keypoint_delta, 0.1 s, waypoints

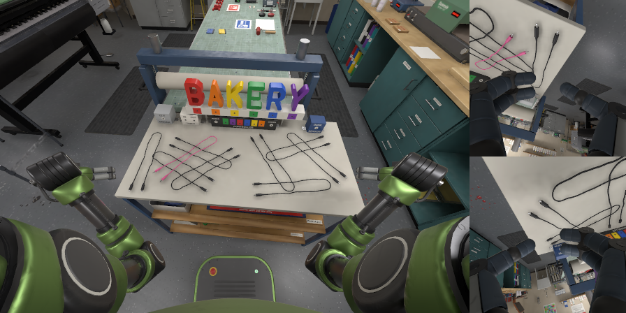R 488 585 320, -12 87 49, -98 -19 10, 32, tips 0 -25 130, 12 24 131, -12 24 131. L -483 585 320, 11 87 48, -98 19 -11, 31, tips 0 25 130, 12 -24 131, -12 -24 131. Base. Head 0 55. Camera 750, 0 82 57, 100 0 0

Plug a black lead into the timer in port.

R500500500504501498495499500t500500500i500500500m500500500 L500500500496501499505499501t500500500i500500500m500500500 B505527497
